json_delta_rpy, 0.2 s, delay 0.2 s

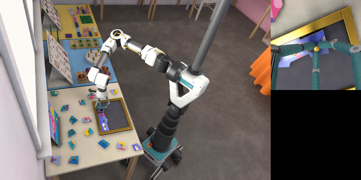R 368 -415 45, 0 0 -100, -99 -13 0, 8, tips 0 -9 199, 10 6 199, -9 6 199. Base. Camera 1061 311 1328, -58 -39 -72, -67 72 16

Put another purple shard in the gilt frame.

{"arm": {"position": {"x": 1.4, "y": -0.2, "z": -2.5}, "rotation": {"roll": 0.1, "pitch": 0.0, "yaw": -0.5}, "grip": 0.00, "middle": {"middle_x": -1.7, "middle_y": -0.6, "middle_z": 0.0}}}
